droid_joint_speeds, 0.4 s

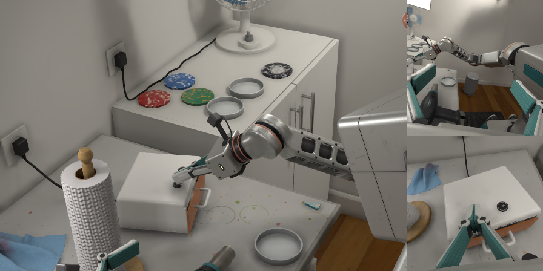R joints 66 44 -31 103 -161 78 2, 810 -332 121, 81 16 -57, 20 -98 0, 0. L joints 67 27 -11 106 -88 102 -65, 525 113 339, -23 -97 -7, -97 23 4, 144. Torso joints 144. Camera 82 692 1043, 45 -71 -54, -86 -51 -5

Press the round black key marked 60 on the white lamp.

[-0.03, -0.01, 0.00, -0.01, -0.01, -0.03, 0.01, 1.00, 0.00, 0.00, 0.00, 0.00, 0.00, 0.00, 0.00, 0.00, 0.000]
